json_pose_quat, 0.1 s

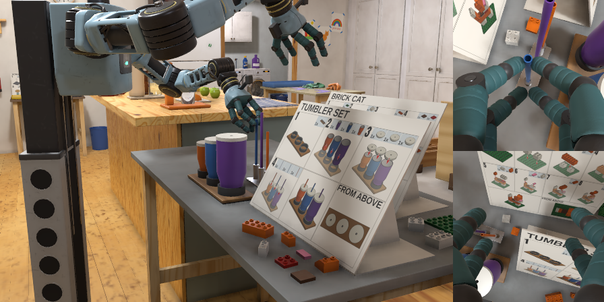R 584 -172 377, 49 35 -80, 58 -82 0, 84, tips 19 -50 131, 19 51 131, -19 50 131, -19 -50 131. L 480 38 173, 39 -53 -76, -80 -60 0, 5, tips 18 10 132, 19 -11 132, -19 -9 131, -19 8 131. Base. Camera 323 -1316 386, 6 98 -21, 100 -6 -1
{"right": {"position": [0.584, -0.172, 0.377], "rotation": [0.097, -0.905, -0.286, -0.301], "gripper": 0.084, "thumb": [0.019, -0.050, 0.131], "index": [0.019, 0.051, 0.131], "middle": [-0.019, 0.050, 0.131], "ring": [-0.019, -0.050, 0.131]}, "left": {"position": [0.480, 0.038, 0.173], "rotation": [0.158, 0.837, -0.421, 0.312], "gripper": 0.005, "thumb": [0.018, 0.010, 0.132], "index": [0.019, -0.011, 0.132], "middle": [-0.019, -0.009, 0.131], "ring": [-0.019, 0.008, 0.131]}, "base": [0.000, 0.000, 0.000]}

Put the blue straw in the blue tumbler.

{"right": {"position": [0.585, -0.171, 0.377], "gripper": 0.085, "middle": [-0.019, 0.051, 0.131], "ring": [-0.019, -0.051, 0.131]}, "left": {"gripper": 0.000, "thumb": [0.018, 0.006, 0.130], "index": [0.019, -0.007, 0.130], "middle": [-0.019, -0.004, 0.130], "ring": [-0.019, 0.004, 0.130]}}
